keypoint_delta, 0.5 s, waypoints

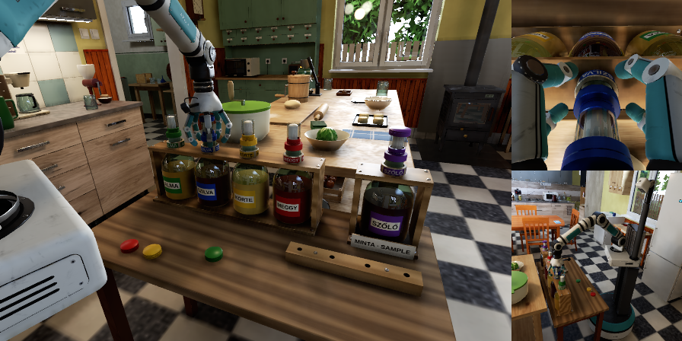R -159 254 851, 0 100 0, -21 0 98, 78, tips 0 -47 146, 45 -15 147, 28 38 146, -28 38 146, -44 -14 146. Base. Camera 491, -1 40 92, 100 3 0

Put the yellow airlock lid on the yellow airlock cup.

R500434500499501506502501494t500502501i497502500m498498501r502498501l502500501 B500500500
